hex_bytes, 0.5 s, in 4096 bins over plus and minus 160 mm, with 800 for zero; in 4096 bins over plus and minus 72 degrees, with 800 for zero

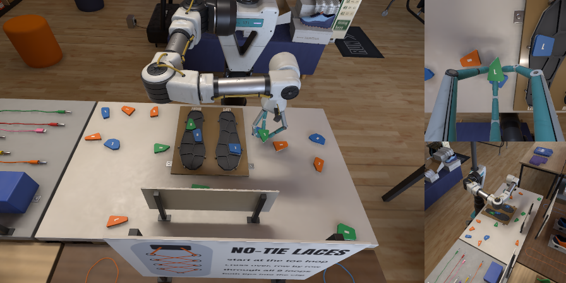R 223 684 602, 1 100 4, -85 -1 53, 34, tips 0 -23 199, 21 12 199, -20 12 199. Base. Camera 733, 2 78 63, 100 -3 0

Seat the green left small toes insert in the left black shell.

D849B17E77EC7A9865E368008008007F980C7FE7F17F2803800800800
